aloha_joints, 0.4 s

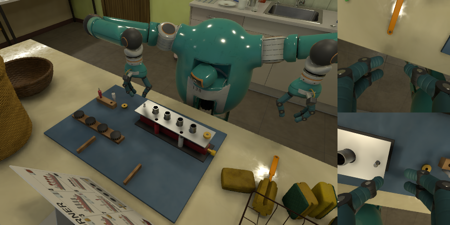R joints 81 88 -48 131 -71 95 -25, 330 -264 144, -1 2 -100, -1 -100 -2, 31, tips 0 -25 145, 12 24 146, -12 24 146. L joints 126 102 -94 129 -64 91 -37, 319 315 190, 0 0 -100, 3 -100 0, 32, tips 0 25 145, 12 -24 147, -12 -24 147. Torso joints 469. Base. Camera 970 66 683, -71 -21 -67, -31 95 2
[2.194, 1.787, -1.639, 2.259, -1.123, 1.594, -0.648, 0.25, 0.000, 0.025, 0.145, 0.012, -0.024, 0.147, -0.012, -0.024, 0.147, 1.413, 1.543, -0.841, 2.289, -1.238, 1.664, -0.433, 0.25, 0.000, -0.025, 0.145, 0.012, 0.024, 0.146, -0.012, 0.024, 0.146, 0.469, 0.000, 0.000, 0.000]

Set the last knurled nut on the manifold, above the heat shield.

[2.195, 1.787, -1.638, 2.259, -1.122, 1.595, -0.648, 0.25, 0.000, 0.025, 0.145, 0.012, -0.024, 0.147, -0.012, -0.024, 0.147, 1.168, 1.773, -0.806, 2.337, -1.284, 1.489, -1.286, 0.25, 0.000, -0.024, 0.145, 0.012, 0.024, 0.146, -0.012, 0.025, 0.146, 0.469, 0.000, 0.000, 0.000]
